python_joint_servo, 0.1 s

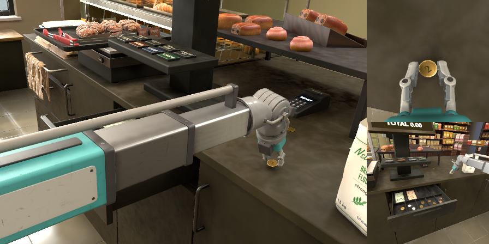R joints 80 139 135 7 -64 -15, 216 -824 1026, 18 -42 -89, -92 -39 0, 27. Torso joints 700. Camera -363 -195 1499, 78 -47 -42, -49 -87 6
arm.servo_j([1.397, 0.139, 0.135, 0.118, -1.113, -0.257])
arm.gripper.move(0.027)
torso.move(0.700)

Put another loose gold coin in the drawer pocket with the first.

arm.servo_j([1.378, 0.133, 0.129, 0.117, -1.113, -0.255])
arm.gripper.move(0.023)
